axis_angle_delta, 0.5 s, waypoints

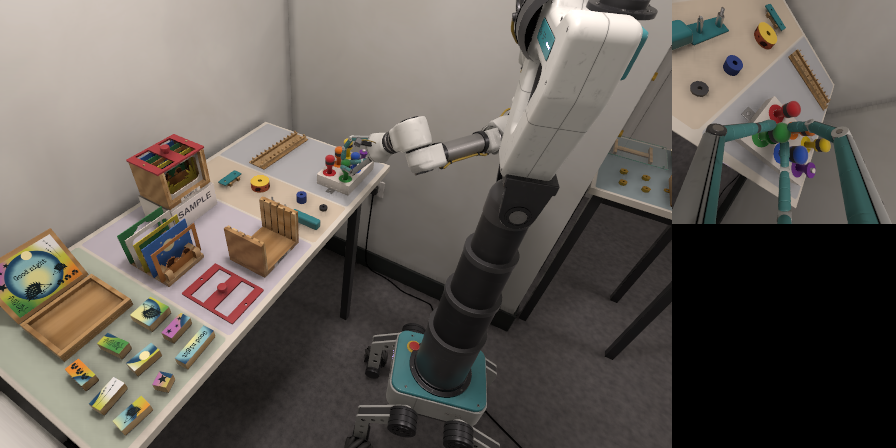R 417 -313 904, 65 -38 -66, -15 -91 38, 23, tips 0 -20 199, 11 6 199, -18 12 199. Base. Camera 216 709 1595, 16 -72 -68, -97 -25 4

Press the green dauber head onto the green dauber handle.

position: -0.1 0.0 -0.3; rotation: 0.22 0.98 0.02 0.1; gripper: 0.8; thumb: 0.0 1.8 -0.6; index: -2.6 -1.3 -1.2; middle: 2.4 -1.9 -1.1
base: 0.0 0.0 0.0
